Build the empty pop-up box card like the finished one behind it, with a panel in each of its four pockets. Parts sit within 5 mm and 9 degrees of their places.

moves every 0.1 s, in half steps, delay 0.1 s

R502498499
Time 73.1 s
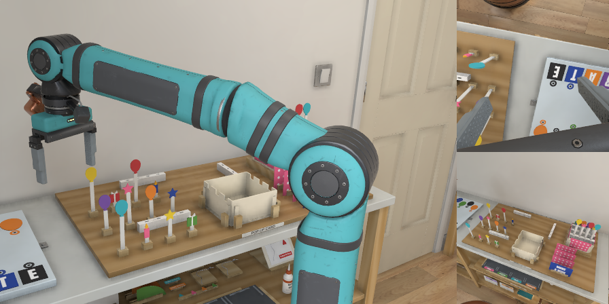C521 R417601477500600500444500417110

R502474499
R503440501500500500495
R515400504502502503500
R537374511506504508486
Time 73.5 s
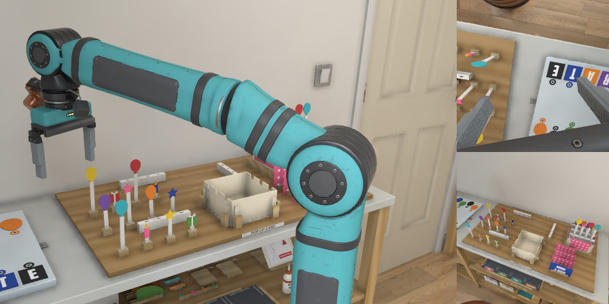C521 R417598477500600500444500417109

R571378522512510518500
R606402533518514526489
R635428543524518532500
R649446549530520535489
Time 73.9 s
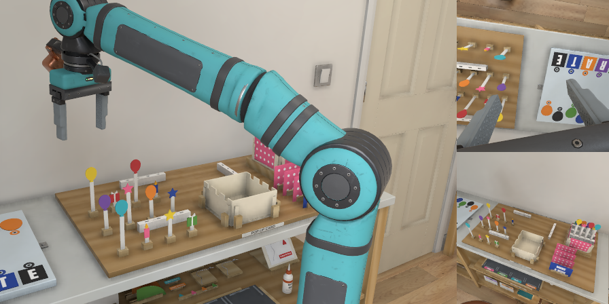C521 R428579481491599507440500420084

R652454553532522536500
R653458553533522535489
R655458554535522534500
R656458552534522531489
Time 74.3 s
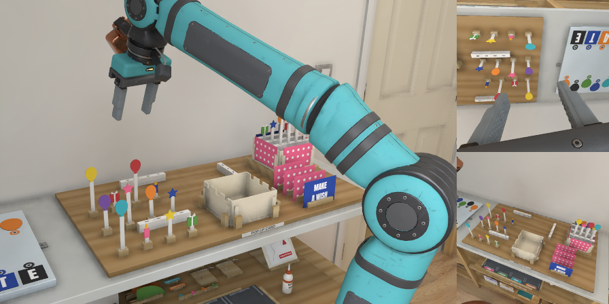C521 R452571489473593524431499428062

R651458550534520530500
R640462546534520526500
R629464543531518525489
R616468539529516522500
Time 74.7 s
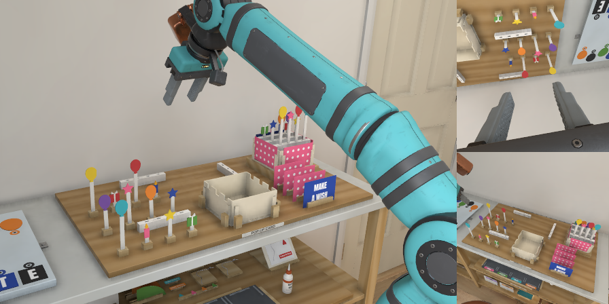C521 R475565497462582543424499435041

R608468536526516519500
R599472535525514516494
R596472533524514514500
R591476532522514513500
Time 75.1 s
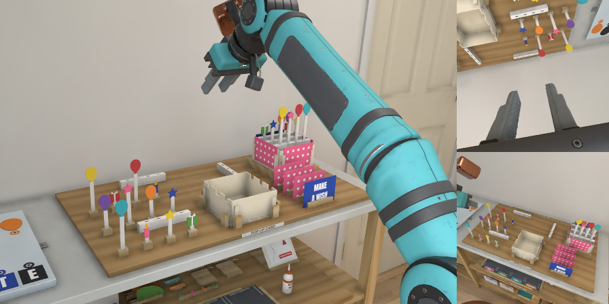C521 R490561502458572556419499441034

R570480525519510510500
R543488517
R520496509506504502500
hold
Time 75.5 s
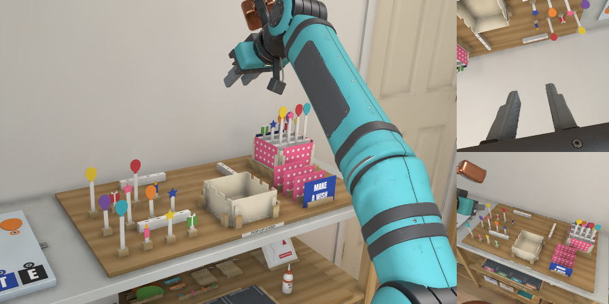C521 R502557506457562566416500445034

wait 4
R502498502
hold
hold
hold
E504501
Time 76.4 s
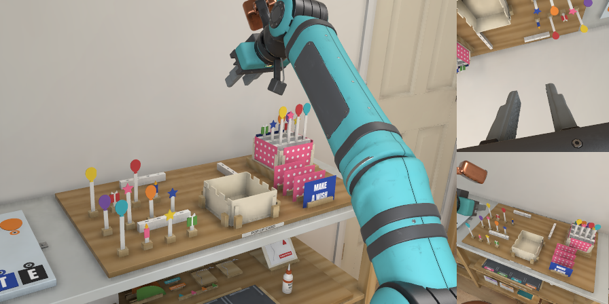C521 R503557506458562566416500446034

E523508
E555518
E589529
E613536
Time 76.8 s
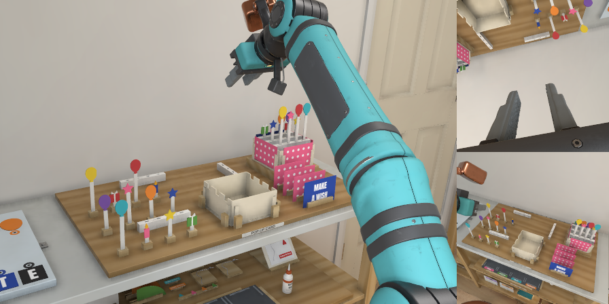C521 R503557506458562566416500446034

E620538
E606534
E575524
hold
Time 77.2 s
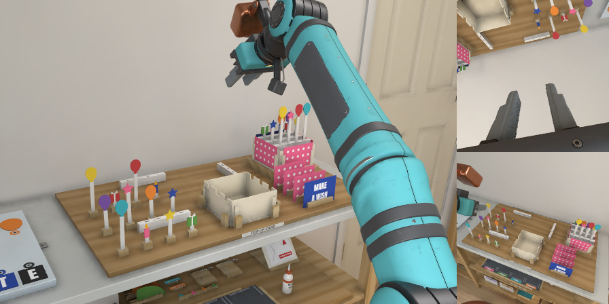C521 R503557506458562566416500446034

hold
hold
hold
hold
hold
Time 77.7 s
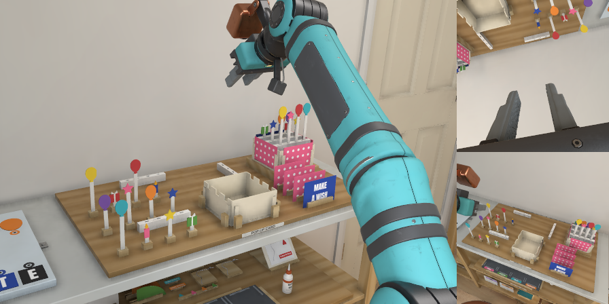C521 R503557506458562566416500446034

hold
B498495500
B493483500
B486467500
B480454500
B478448500
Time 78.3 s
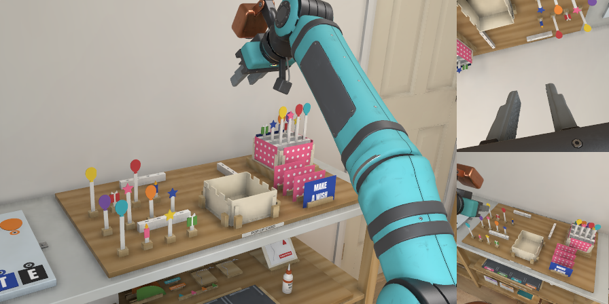C521 R507557510458562566416500446034

B478449500
B481456500
B487468500
B494484500
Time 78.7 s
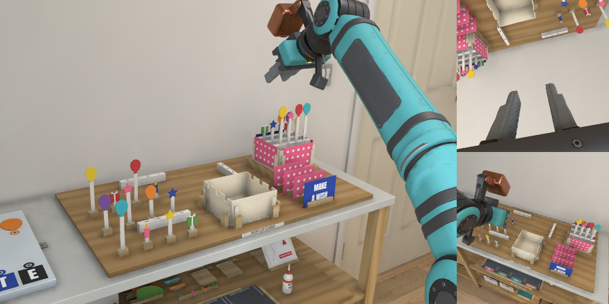C521 R527557522458562566416500446034

hold
hold
hold
hold
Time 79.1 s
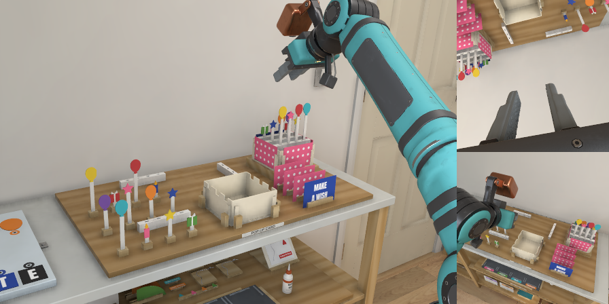C521 R530557524458562566416500446034

hold
R498500511498500499500
R495508523495500497500
R488534549488500493500
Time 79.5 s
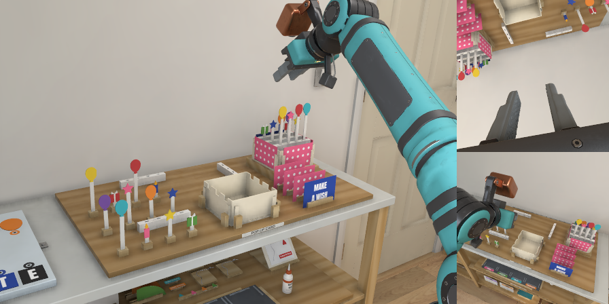C521 R530557524458562566416500446034

R482564574483500489500
R477590597478500486500
R471606609476500485500
R469614616475502484500
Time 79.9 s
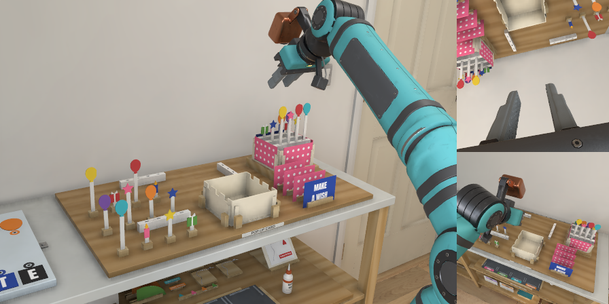C521 R528563532461568562416500446034

R469616616475502484500
R470616616473502483500
R470614616473500483500
R471614614473500483500
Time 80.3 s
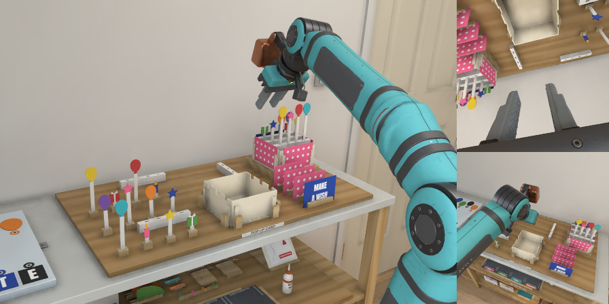C521 R522583552468580551415500447034

R471614614475500484500
R472614612475500484500
R471612611475500484500
R470612613475500484500
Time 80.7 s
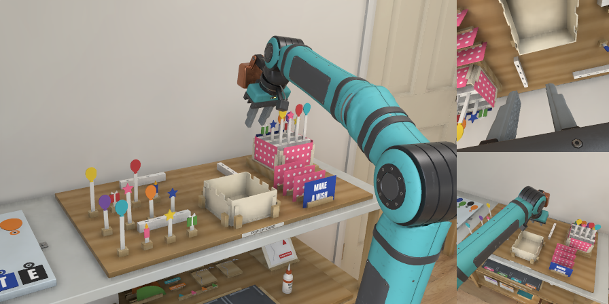C521 R517602571476589538415500447034

R470612613475502484500
R470612613475502484500
R471612611473502483500
R470610610473500483500
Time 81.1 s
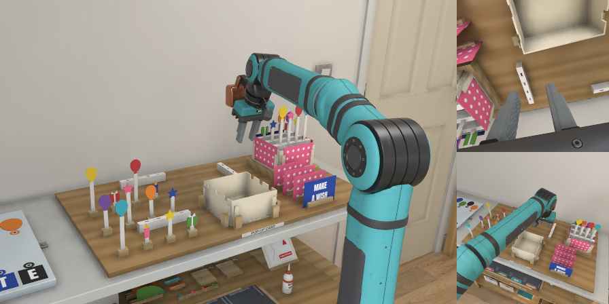C521 R512620589484596525415500448034

R470610611474500484500
R470608611474500484500
R471606604476500485500
R475594586480500487500
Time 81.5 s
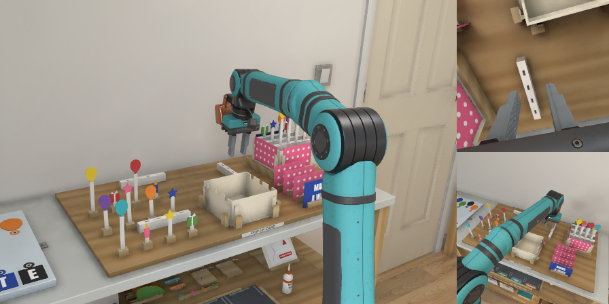C521 R508636605492599512415500448034

R483576562485500491500
R491546534
hold
R499506502
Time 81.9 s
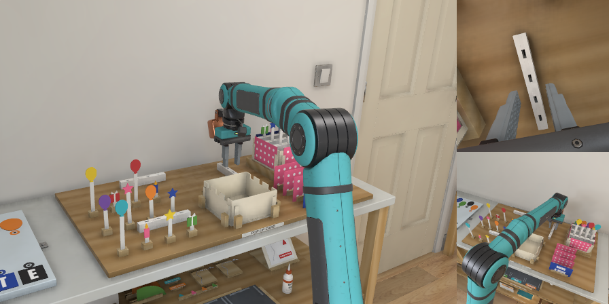C521 R504652619499600500415500448034

hold
hold
hold
R501496498
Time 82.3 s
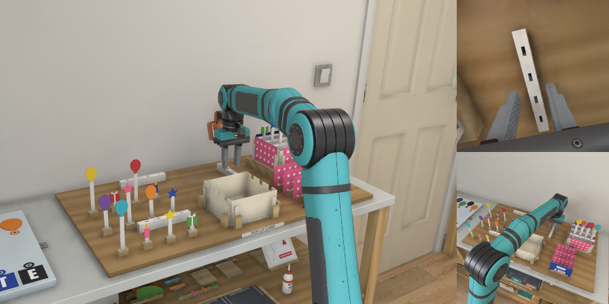C521 R504653620500600500415500448034

hold
R500494496
hold
R499494494
R500494496
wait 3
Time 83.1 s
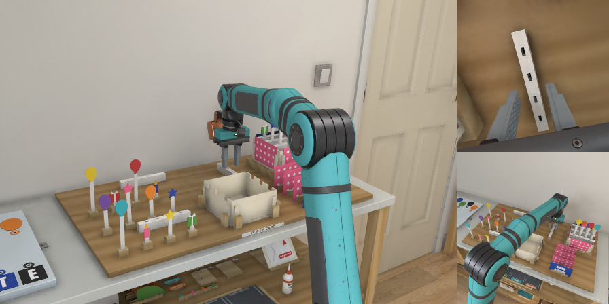C521 R504652619500600500415500448034

R500514496500502500500
R500530496
R500540496
R501536498
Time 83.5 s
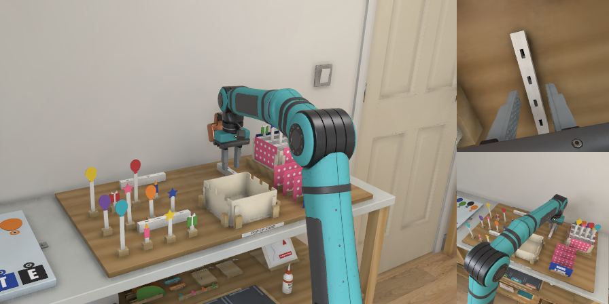C521 R504655619500600500414500448034

R502522497
hold
hold
hold
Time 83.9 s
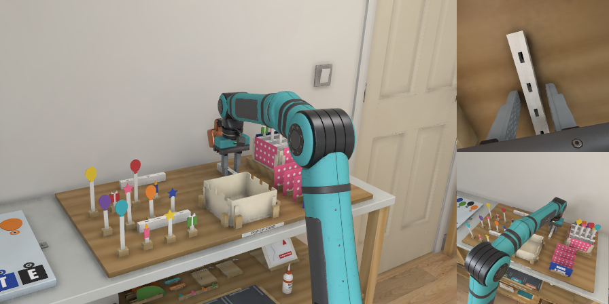C521 R504659619500600500414500448034

R499496497500500500479
hold
hold
hold
hold
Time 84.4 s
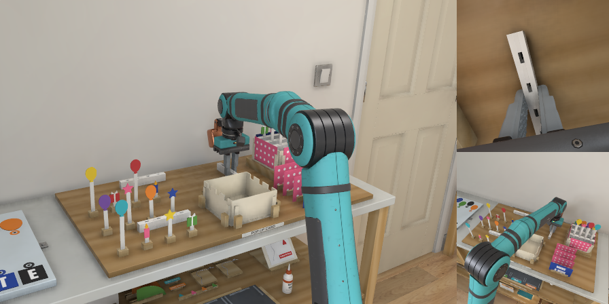C521 R504659619500600500414499448015

hold
R500464496500498500500
R501430491500492500500
R501392475500476500500
R501378453500458500500
R501396429500436500500
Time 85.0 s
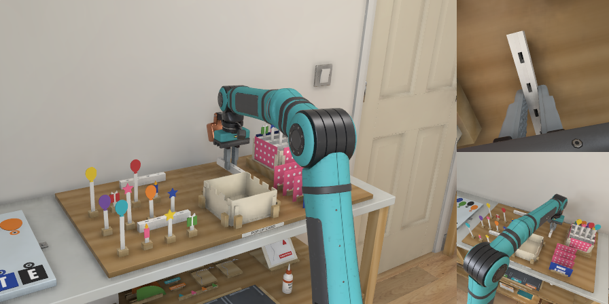C521 R504654619500600499415499447015

R501428411500420500500
R501460399500410500500
R500480395500404500500
R500490393500402500500
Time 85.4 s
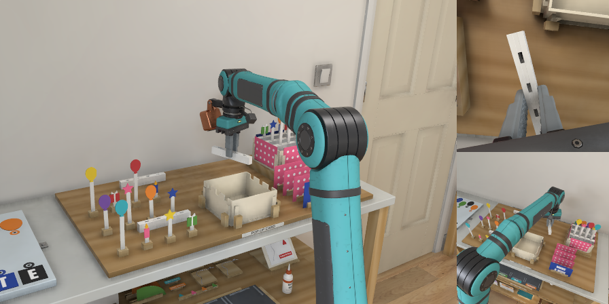C521 R504638608500600500438500421015

R500494394500402500500
R500496394500402500500
R499494394500402500500
R502494398500404500500
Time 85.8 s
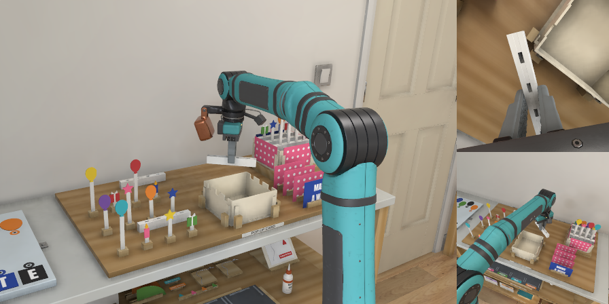C521 R504637590500600500494500400015

R501496402498410500500
R500506422498428500500
R501516443497450501500
R501518470499472502500
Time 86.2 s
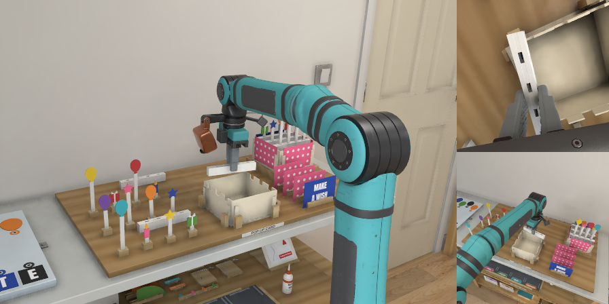C521 R504637575500600500543500410015

hold
R500502493500496500500
hold
hold
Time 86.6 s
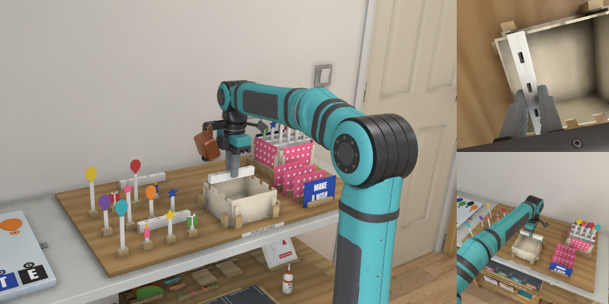C521 R504639571500600500554500416015

hold
R501498498
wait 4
R500498496
hold
hold
hold
R501498498
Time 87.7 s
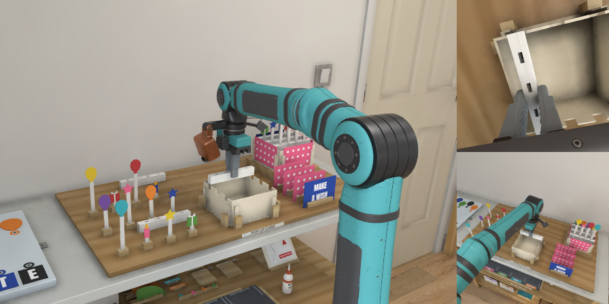C521 R504640571500600500554500416015

hold
hold
R500506496
R503512492
R503512492500502500500
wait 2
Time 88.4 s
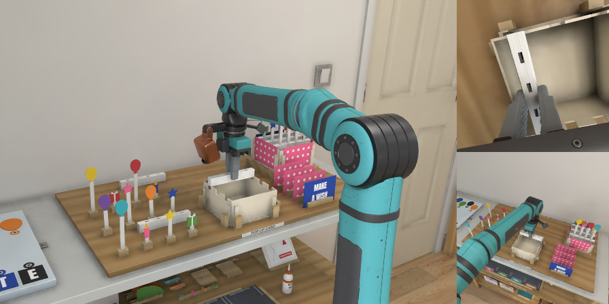C521 R504641571500600500554500416015

hold
hold
R499508497
R499516497
R499516497
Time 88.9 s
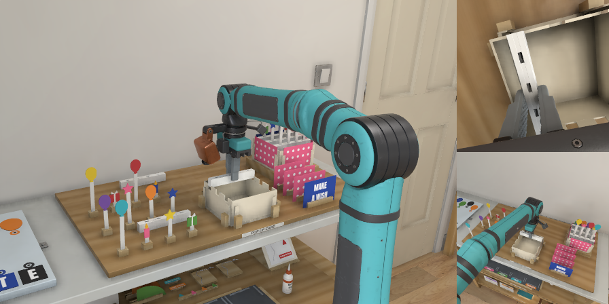C521 R504642570500600500553500415015

R499510497500500500511
hold
hold
hold
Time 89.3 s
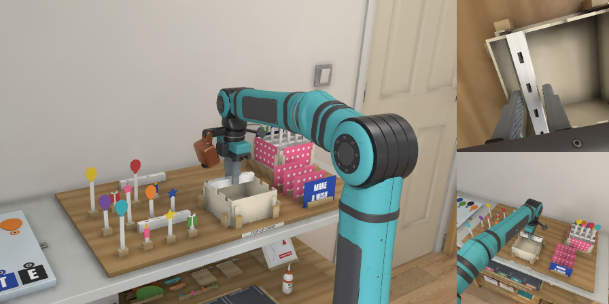C521 R504644570500600500553500415026

R500490500
R494464501
R482438506
R449438518
R413456533500500500503
